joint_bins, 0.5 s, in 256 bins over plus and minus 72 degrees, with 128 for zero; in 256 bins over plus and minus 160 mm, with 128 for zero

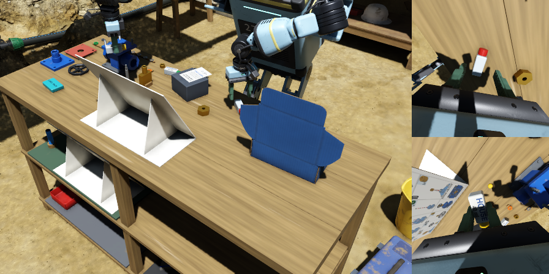R joints 141 44 -119 64 111 -90 56, 600 -406 204, -1 1 -100, -64 -77 0, 28. L joints 139 19 -122 109 106 -62 128, 437 73 73, -1 1 -100, 75 -66 -1, 62. Torso joints 421. Base. Camera 1603 681 924, -65 -43 -63, -55 83 1

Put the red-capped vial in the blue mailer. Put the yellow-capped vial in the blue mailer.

128 128 128 128 128 128 128 56 117 125 123 126 116 135 125 116 128 128 128 128
